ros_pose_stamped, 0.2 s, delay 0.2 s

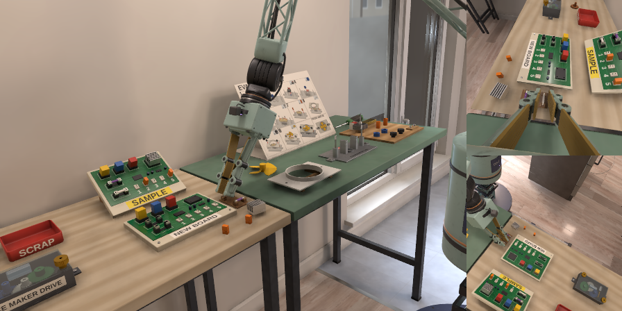R 542 -531 39, 53 1 -85, 1 -100 0, 22. Base. Camera 1129 230 446, -60 -74 -31, -75 65 -8
pose: {position: {x: 0.5422, y: -0.5311, z: 0.0392}, orientation: {x: -0.961, y: -0.006, z: -0.275, w: 0.003}}
gripper: {position: 0.0216}
base: {forward: 0.0000, left: 0.0000, turn_left: 0.000}

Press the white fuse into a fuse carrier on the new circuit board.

pose: {position: {x: 0.5418, y: -0.5304, z: 0.0385}, orientation: {x: -0.962, y: -0.006, z: -0.274, w: 0.002}}
gripper: {position: 0.0000}
base: {forward: 0.0001, left: 0.0000, turn_left: 0.000}
